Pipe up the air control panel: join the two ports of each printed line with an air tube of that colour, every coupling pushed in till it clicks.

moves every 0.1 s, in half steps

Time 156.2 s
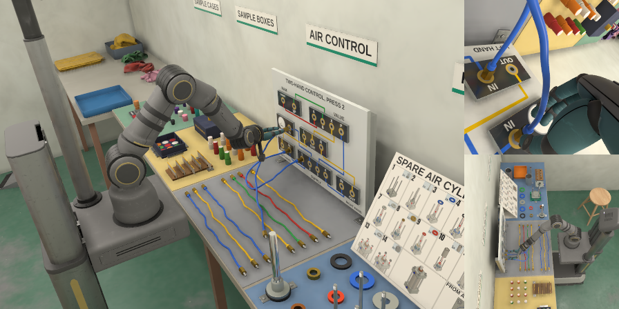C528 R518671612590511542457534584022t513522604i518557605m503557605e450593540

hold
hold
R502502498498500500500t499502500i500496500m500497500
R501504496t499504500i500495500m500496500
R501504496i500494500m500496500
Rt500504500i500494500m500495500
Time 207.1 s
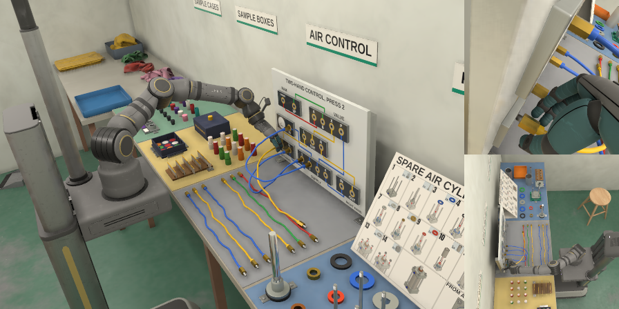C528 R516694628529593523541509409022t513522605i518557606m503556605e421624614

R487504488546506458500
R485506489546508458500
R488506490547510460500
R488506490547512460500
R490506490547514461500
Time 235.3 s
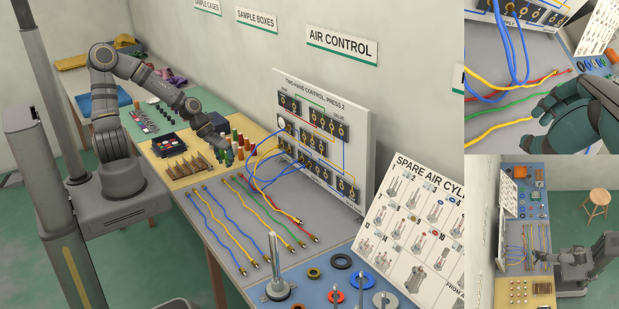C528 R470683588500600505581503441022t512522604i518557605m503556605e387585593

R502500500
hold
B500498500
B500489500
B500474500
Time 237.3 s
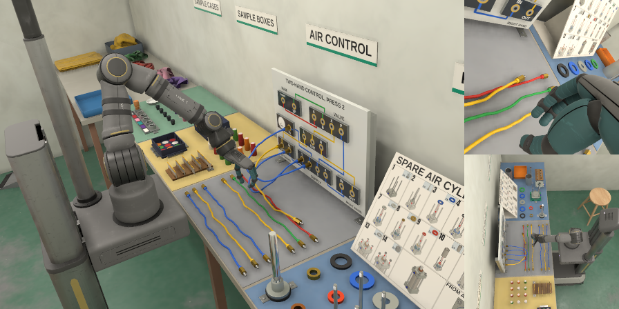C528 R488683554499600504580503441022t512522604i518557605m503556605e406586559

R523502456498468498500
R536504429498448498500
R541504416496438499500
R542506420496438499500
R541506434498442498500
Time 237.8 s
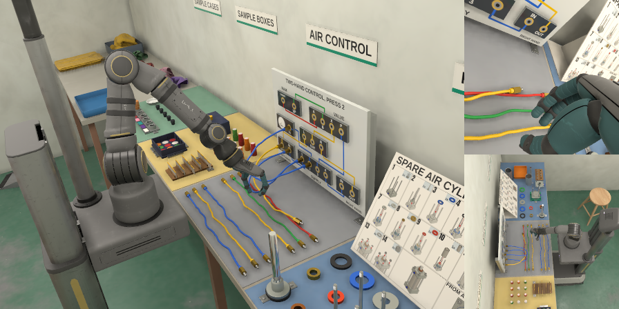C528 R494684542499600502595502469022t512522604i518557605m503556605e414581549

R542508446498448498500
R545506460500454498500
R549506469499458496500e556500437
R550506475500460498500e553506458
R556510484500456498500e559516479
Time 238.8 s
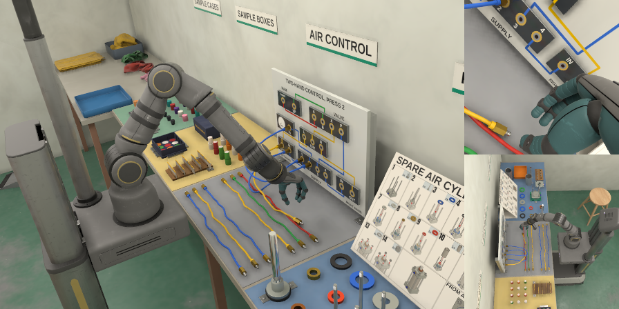C528 R523691535500600500589500547022t512522604i518557605m503556605e446588536

R573524517500454500500
R545514511500472500500
hold
R507500503500496498500
hold
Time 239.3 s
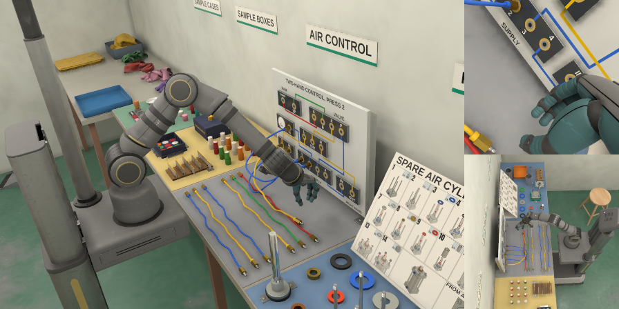C528 R531694537500600500580500561022t512522604i518557605m503556605e455597537

hold
R494510501500500500500
R490522502500498502500
R484532503503498504500
R483536506503496504500
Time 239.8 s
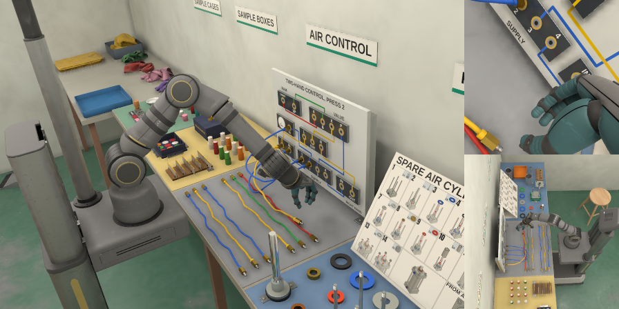C528 R529697538499600501579500561022t512522604i518557605m503556605e456597537

R483536506
R482536504502498502500
R484534503502498502500
R483534506503498504500
R485536505
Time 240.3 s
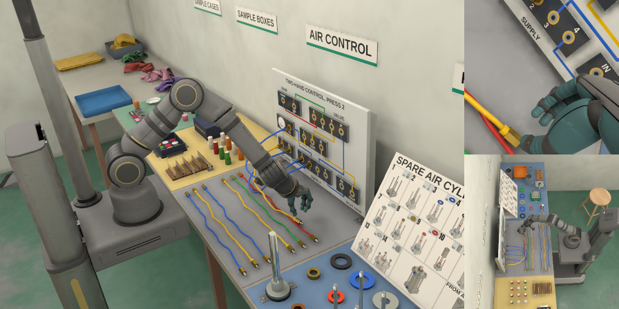C528 R525705539497600502578501563022t512522604i518557605m503556605e458600537

R487536505500498502500
R493536504500498502500
R499534504
R512524510
R522514516
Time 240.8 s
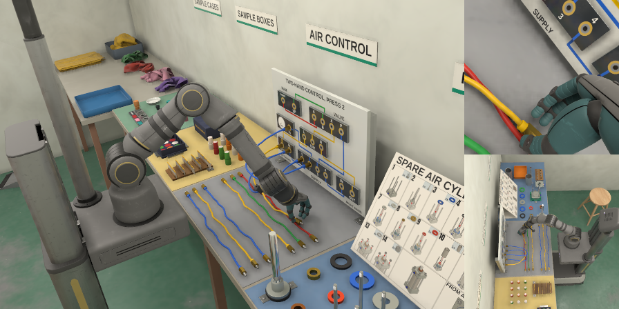C528 R524711540496600502577501564022t512522604i518557605m503556605e461604537

R525506519
R522506518
R512512510
R502518502
R498518498
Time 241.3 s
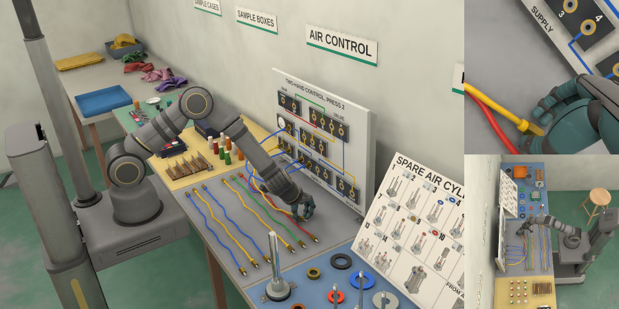C528 R528713543496600503577501564022t512521604i518556605m503556604e463607538

hold
R498510498500500500500t501502500i500499500m500501501
Rt501510498i500494499m500498500
Rt502517495i500489497m500496499
Rt502520493i499487496m500494498
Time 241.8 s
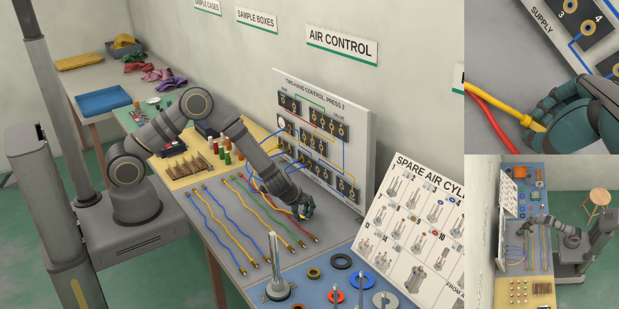C528 R528713543497600503577500564014t513528603i518553604m503556604e463607538

Rt501513496
Rm500494499
hold
hold
Rt501511496i500491497m501494499
hold
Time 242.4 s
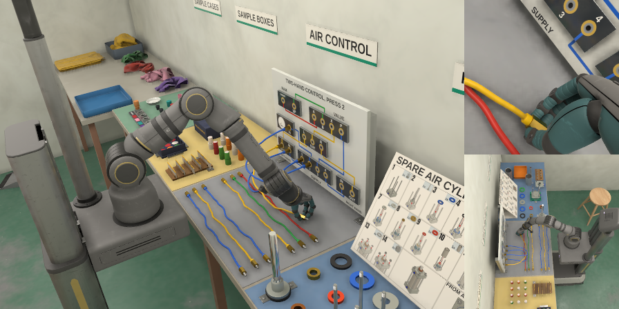C528 R528714543497600503577500564010t513530603i517551604m503554604e463607538

hold
R495482497
R489458496498494502500
R468438494498478500500
R446430495498460498500
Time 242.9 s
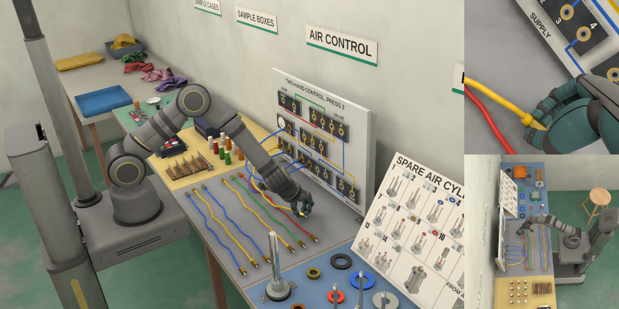C528 R527709543497600502575501566009t513530603i517551604m504553604e461604537

R426432499497446495500t501513496
R420430507496440493500
R419418521496438491500
R421402533496440489500i500490497m500494498
R423388543495442487500
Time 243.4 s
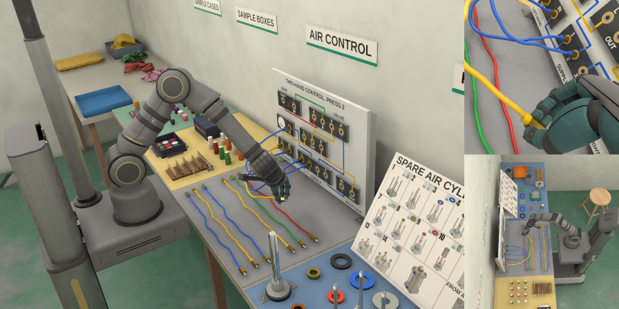C528 R512693544502600499544500590009t514530603i517551604m504553604e449591535

R427382550495444485500
R432380553495444485500t500514495
R439382560497444484500
R458392574497444484500
R484408591499444484500
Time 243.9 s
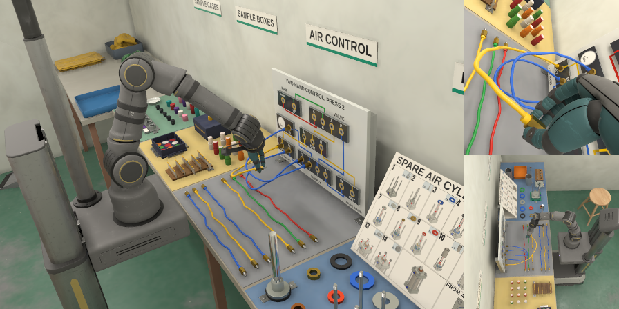C528 R498670555515599499507500600009t514530603i518551604m504552604e429579531

R523438608499450486500
R553468616499456488500
R576494617502464489500
R587508614502466489500
R598518604504466491500
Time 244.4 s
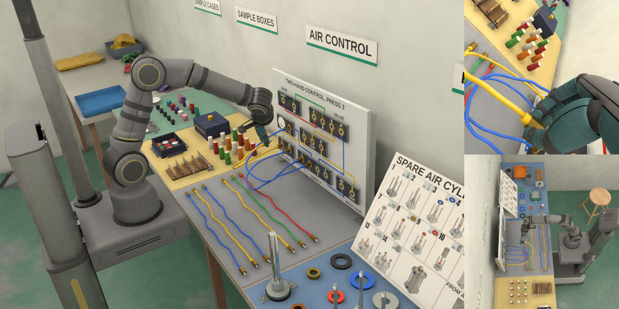C528 R508662578523597504476501597009t514530603i518551604m504553604e436584539

R603522591503466493500
R596524570503468495500
R582522550503472495500
R555516527t499514495
R529508512
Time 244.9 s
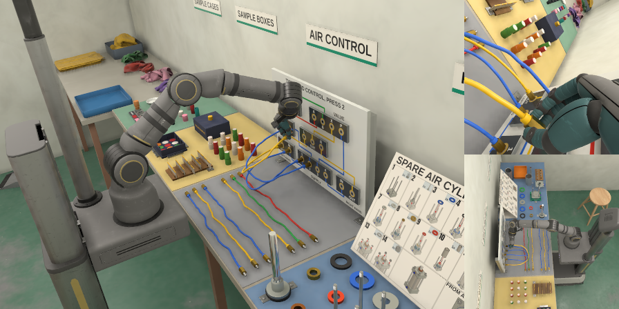C528 R524666592524597510457501590009t514530603i518551604m504553604e455601548

hold
hold
hold
R510510498502504500500
R518522496502508500500
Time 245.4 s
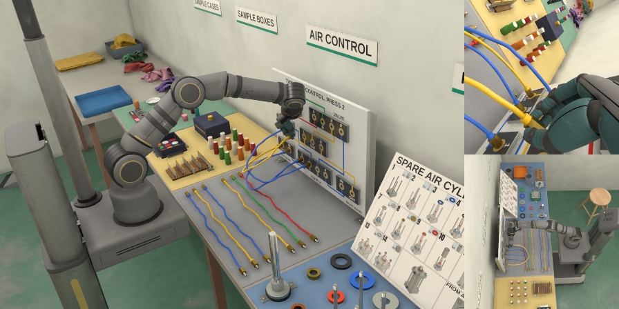C528 R527667593525596512455501589009t514530603i518551604m504553604e456603548

R528530496502512500500
R533530499502512500500
R536520505502510500500
R532510508
R522504508
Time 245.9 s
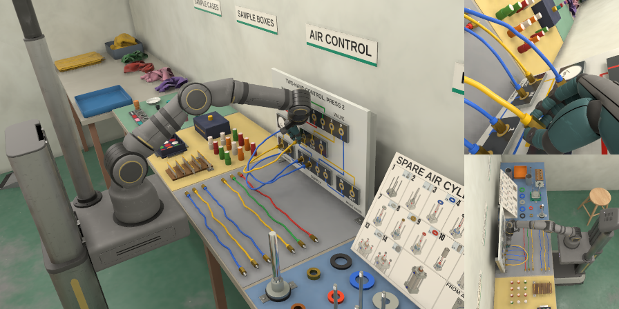C528 R533672594526596511462500592009t514530603i518551604m504553604e460608548

hold
hold
hold
hold
R502498502t498512495i499493498m500496499
R502496500t498510496i500494498
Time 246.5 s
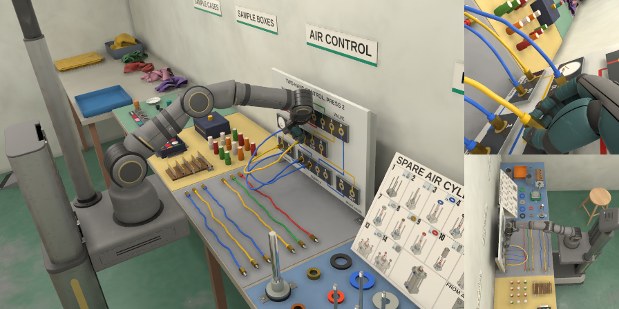C528 R534672594526596511462500592009t514530604i518551604m504552604e461610548

R502494500t498508497i500495499m500497500
R502492500t497507498
R502490500t497506498i500496499
R500490500m500497499
R500490500t499506498m500498499
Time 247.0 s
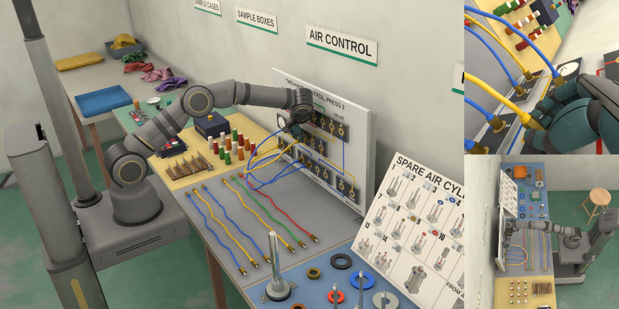C528 R534671594526596511462500592010t512529604i518551605m504552605e461610548

R500492500i499497499
Rt500505498
Rt500506498i499496499m500497499
R500496500
hold
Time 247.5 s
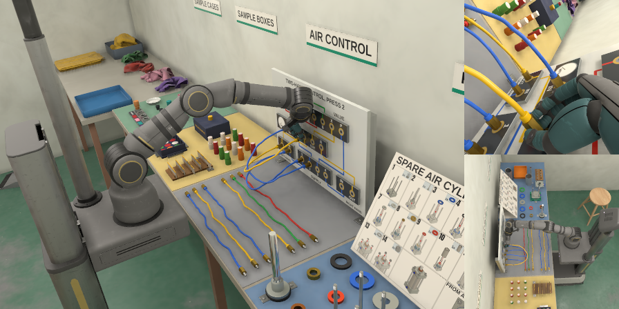C528 R534671594526596511462500592010t512529603i518551605m504552605e460609548

hold
hold
R502498500500498500500t501514495i499491497m500495498
Rt503524489i499484493m500491496
R504498501500496500500t504530485i499480491m500489495
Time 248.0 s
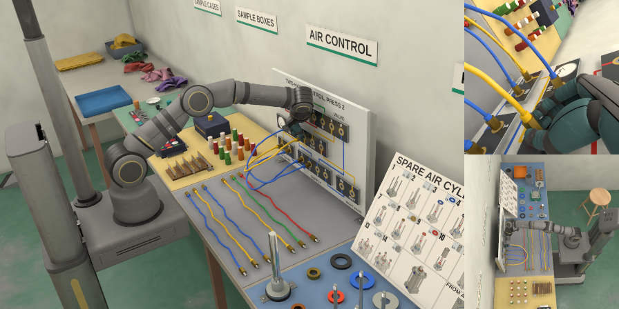C528 R534670594526596511462500592009t512530603i518551605m503552605e461610548

R505498503500496500500
R507498503i499479490m501490495
R507498505
R509498504t503529484m501492496
R509500504
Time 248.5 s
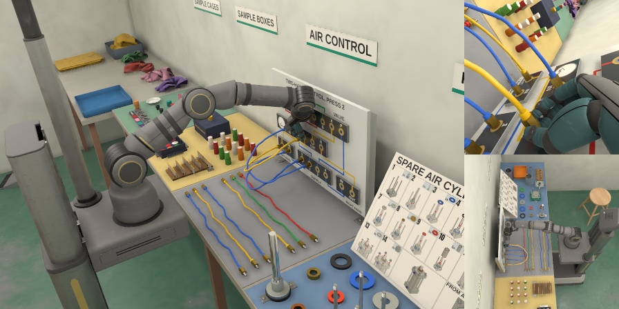C528 R535670595525596511460500591006t514531603i519551605m504548604e462612548

R509500504
hold
R511500504
hold
hold
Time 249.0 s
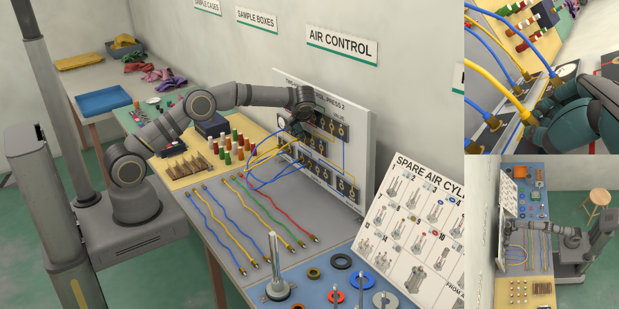C528 R535670595525596511459500591005t515531603i519551605m504548604e462613548

hold
hold
hold
hold
R511500504
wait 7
R513500505
hold
hold
hold
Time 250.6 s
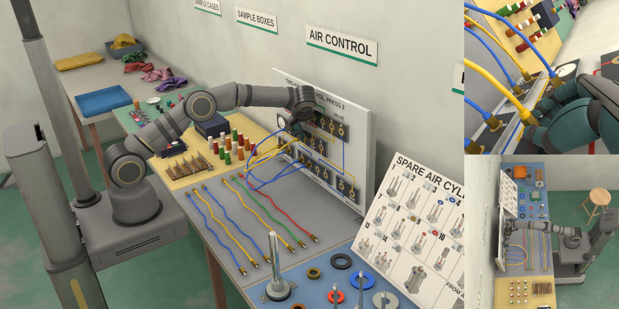C528 R535670595525596511459500591005t515531603i519551605m504548604e463614548

R511498504
hold
hold
R513498503
hold
hold
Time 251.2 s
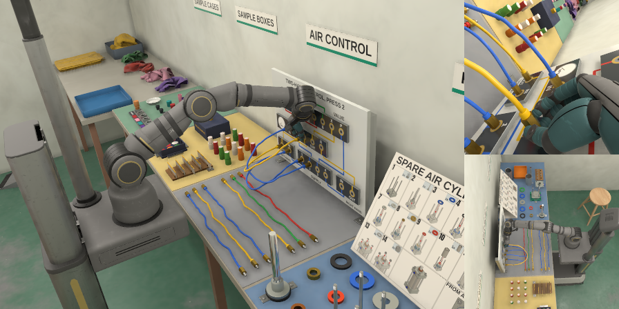C528 R535670595525596511459500591005t515531603i519551605m504548604e463613548

R513500505
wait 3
R504498499t502525488i498481492m500493497
R492498493t501522490i498483493m500494498
R481500488t501520491i498484494m500495498
R470500486t501519492i497485494
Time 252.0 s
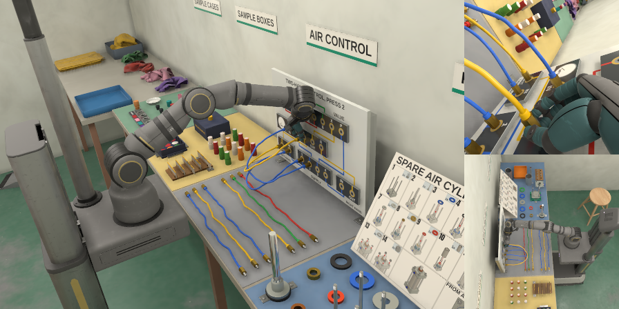C528 R535670594526596512460500591006t514531603i519551605m504549604e461610548

R475500487t501515494i498488495m500496498
R484498493t500511496i498490496m500497498
Ri499491497m500497499
Rt500511496
Rt501511496
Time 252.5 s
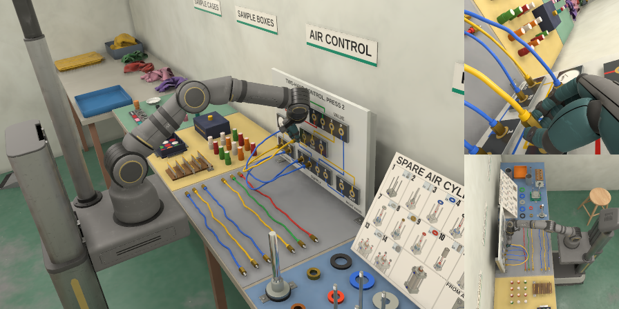C528 R531670593526596512460500592007t514531603i518551605m503549605e458606548

hold
Rt501510497 B499501500
B497502500
B497503500
Rt501511496i500492497
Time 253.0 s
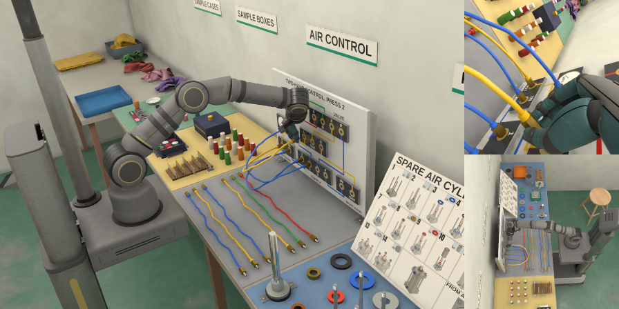C528 R530670593526596511460500592007t514530604i517551605m503549605e457606548

hold
hold
hold
hold
R487494486500504502500
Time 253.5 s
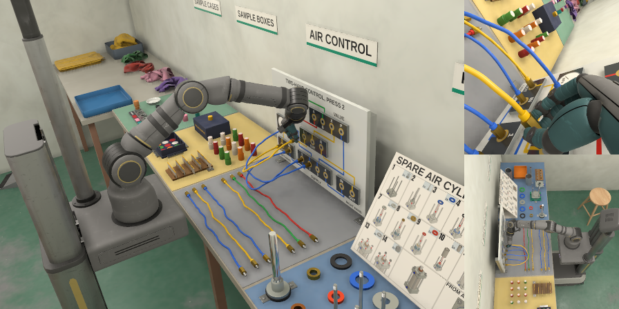C528 R530670593526596511460500592007t514530604i518551605m503549605e457606548

R471490471500508502500
R449484452499514504500
R432480439499518504500
R422476431497520507500t501513495i499490497m500496498
R417476428497522507500t502515494i499489496
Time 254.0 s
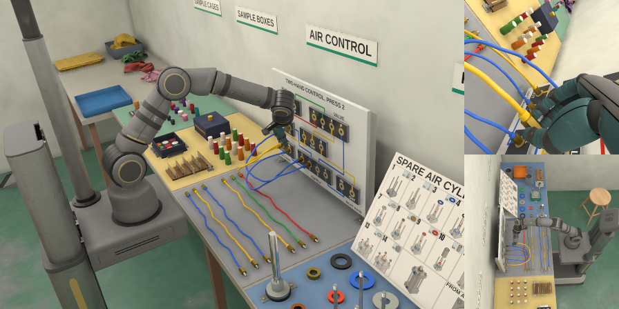C528 R519667583524597508470499595007t514530604i518551605m503549604e448594545

R416476424498522509500t502516494m501495498
R416476424498522509500i499488496
R418478423498522509500
R422482422498526509500
R436500418498532511500
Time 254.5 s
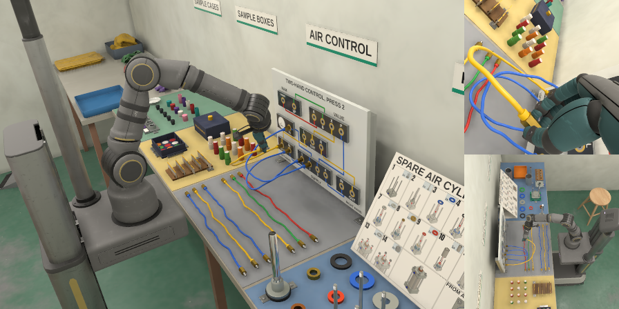C528 R502663567521598503486499599007t515531604i518551606m504549604e432581536

R454522416501538512500
R485550421501542514500
R515572434501544516500
R536586445501544516500
R547592453503544514500t499510497i499492497m500497499
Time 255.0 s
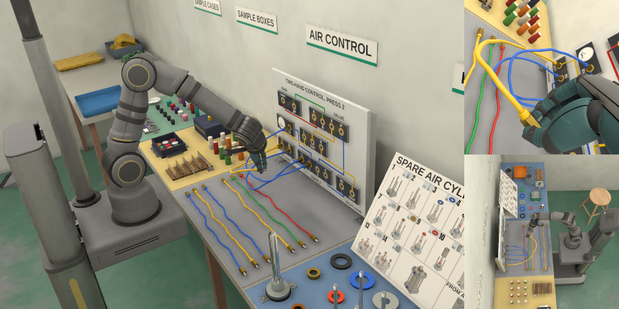C528 R501674553511599500516499599007t515531604i518551606m504549604e431580533

R550592457503542514500t499511496i499491496m500497498
R553594458502542512500t500513495i499490496
R555592460502542512500t500515494i499489496m500496498
R558590463504544511500t501516494
R563582468504548511500i499488496
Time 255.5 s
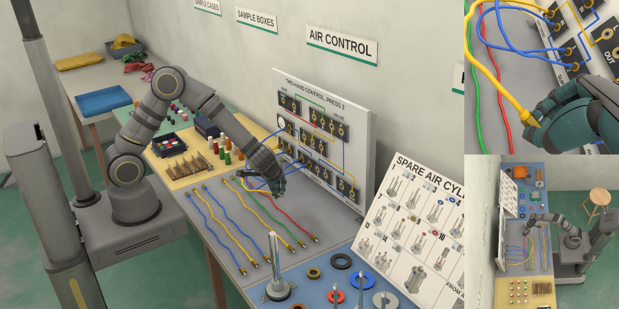C528 R511692545503600500542499591007t514531604i518551605m503549604e448591537

R566570476504550509500
R569556488504550507500
R567542496503550504500
R562528501502544502500
R550518506502538502500
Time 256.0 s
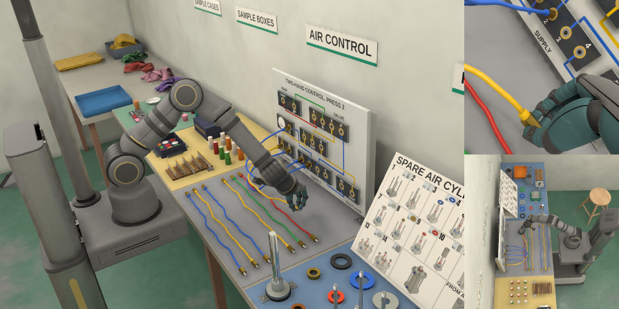C528 R525704542497600503572500569007t514531604i517552605m503549604e457601538

R534510505502524500500
Rt500512495i500490496
Rt499509496i500491497m500497498
hold
Ri500492498m500497499
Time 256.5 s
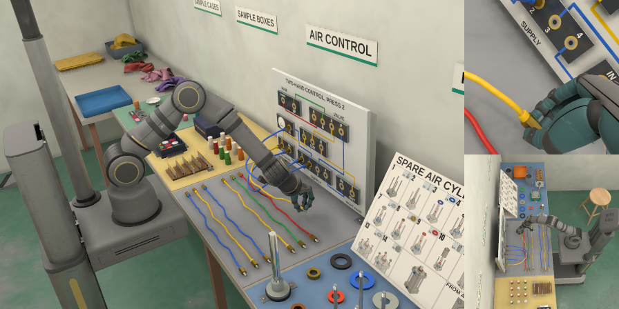C528 R528705543498600503577500563007t513530603i518551605m503549604e458603539

hold
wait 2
R500498500
hold
Rt502511497i499493497
hold
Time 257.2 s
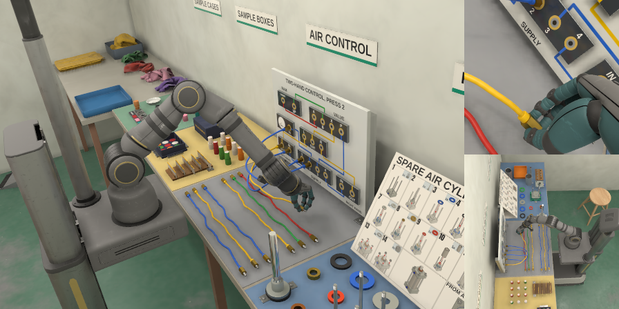C528 R528705543498600503577500564007t513530603i519551606m503550604e458602539

hold
R498516498496500499500
R496532499493502497500
R496546499493502497500
R498546498
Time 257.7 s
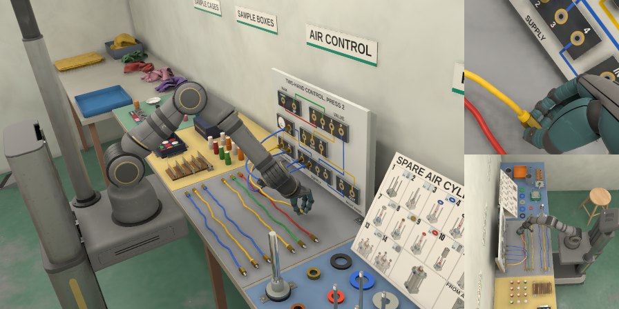C528 R528709543499600501578500563007t513530604i519551605m503549604e459604539

R500532498498500498500
R500518500
hold
hold
hold
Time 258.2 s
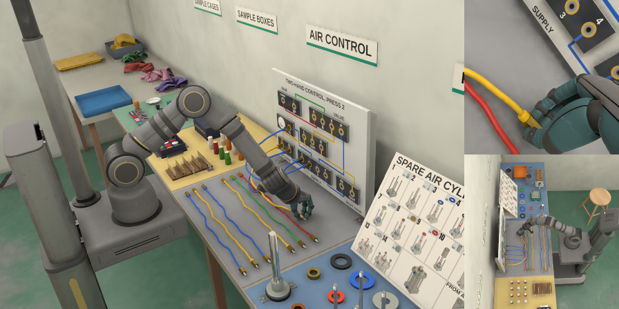C528 R528713543500600500578500563007t513530604i519551605m503549604e461606540

hold
Rt502508497i499495498
Rt501503499i500498499m500499499
Rt500499500i500501500m500501500
R500500498502498500500i500501500m500502500
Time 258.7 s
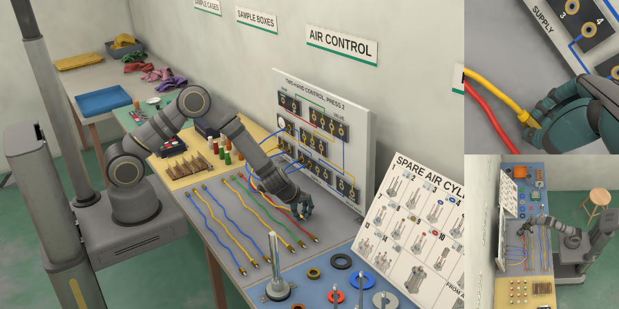C528 R528713543500600500578500563008t514529604i518552605m503549604e461606540

Rt500498500i500502500m500502500
R502496498t500498500i500503500m500503500
R502484500t500496500i500504500m500504500
R502470500i500503500
R500456500
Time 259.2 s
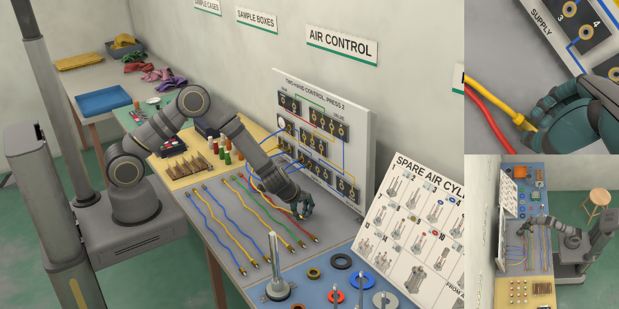C528 R528711543500600501577500564017t514525604i519556605m503554604e460605539

R500450500t500498500m500502501
R498452500t499498500
R500458500i499500500
R500472500
hold
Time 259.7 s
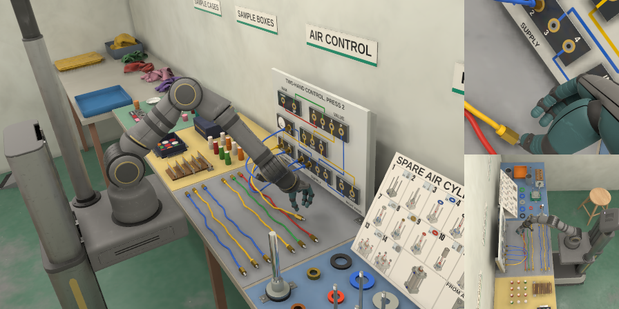C528 R528702543500600501577500564021t513523604i518557605m503556605e456600539

R500494500
Rt500499500
Rm501501500
hold
R498510502500496502500
R497526505503484504500
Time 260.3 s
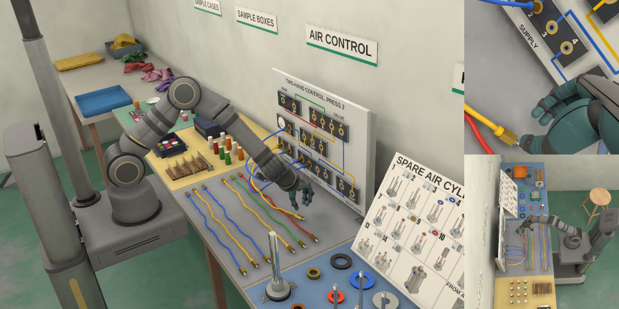C528 R528702543500600501577500564022t513522604i518557605m504557605e456600539

R493544508503476505500
R493558508503474505500
R495560505503482504500
R497552505
R498536502502496502500
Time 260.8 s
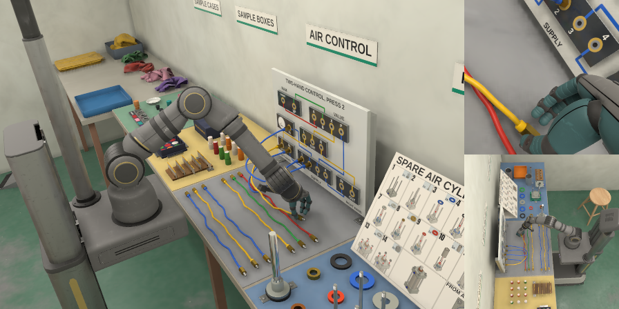C528 R526712544496600502567501574022t513522604i518557605m504557605e462608538

R498520500
hold
hold
Rt500501500
Rt501508499i500495499m500498500
Rt501515496i500490497m500496499
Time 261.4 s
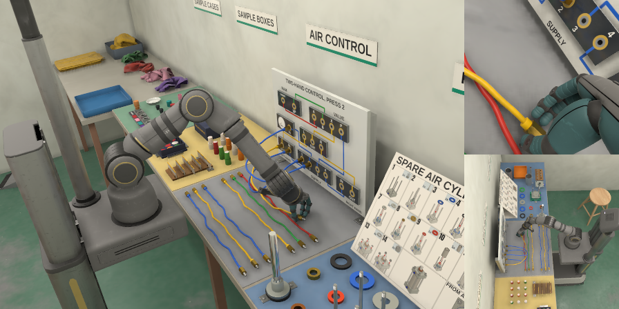C528 R526713544497600503567500574021t513522604i517556605m504556604e463609538

Rt502518495i500488497m500495499
R498508500498500500500t501516495m500494499
Rt501511496i499492497
Ri499491497m500495499
Rt502511496i499490497m500494499
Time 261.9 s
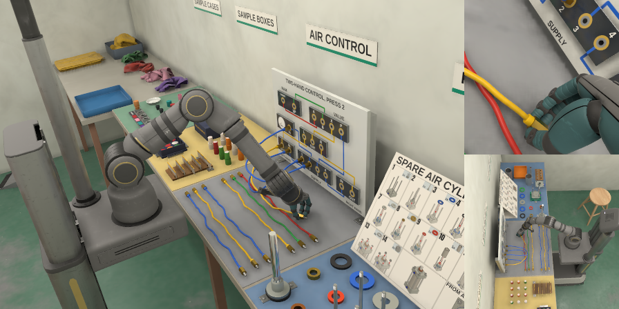C528 R526714545497600503567500575009t513531602i517551604m504554604e463609538

hold
hold
hold
R497484496
R491460498498496502500
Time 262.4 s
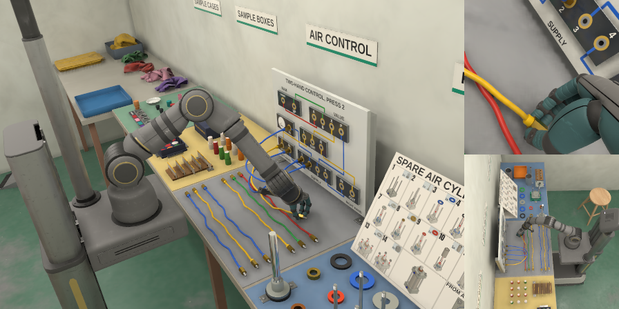C528 R526713545497600502567500575009t513530603i517551604m503553604e463609538

R471438496498482500500t502513496i500489496
R444428495497464496500
R422426498497450495500
R414422508496442493500
R417410522496442491500t501514495i500488496m500495499
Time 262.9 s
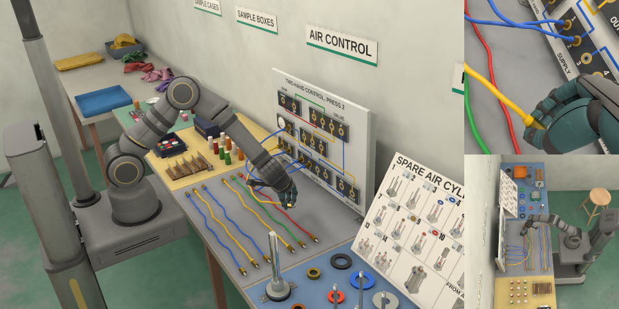C528 R516700544499600500548500588009t513530603i517551604m504552604e454597537

R422396535497444486500
R429386542497448486500
R432382547497450484500
R439380552497452484500
R445384559497452484500
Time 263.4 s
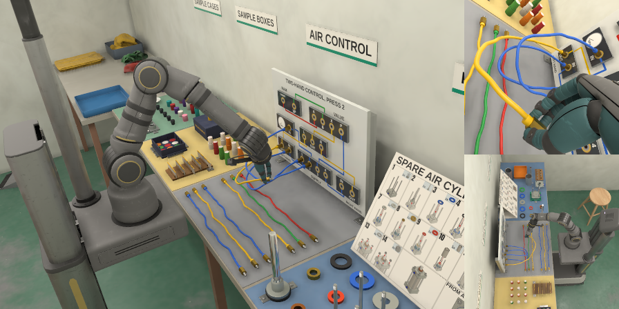C528 R503680551509600499516500599009t513530603i518550605m503552605e436583535

R469396576499450484500
R495416593499452486500
R532446606501456485500
R560474612501464487500
R579498612502468489500
